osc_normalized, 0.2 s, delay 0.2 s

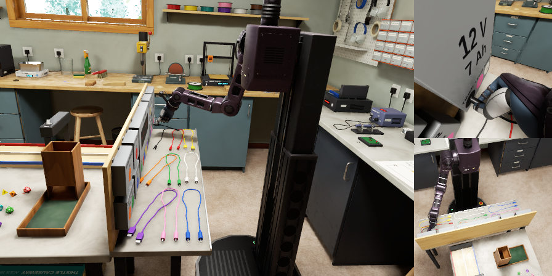R 464 -384 78, 53 33 -78, 7 -94 -35, 0, tips 16 30 104, 13 48 106, 5 38 53, -9 36 47, -18 35 43. Base. Camera 359 1110 611, -10 -92 -38, -100 8 6

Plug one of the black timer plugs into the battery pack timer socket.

[0.004, -0.006, 0.000, -0.011, -0.008, 0.014, 1.00, 0.000, 0.000, 0.000, 0.000, 0.000, 0.000, 0.000, 0.000, 0.000, 0.000, 0.000, 0.000, 0.000, 0.000, 0.000, 0.001, 0.000, 0.001]
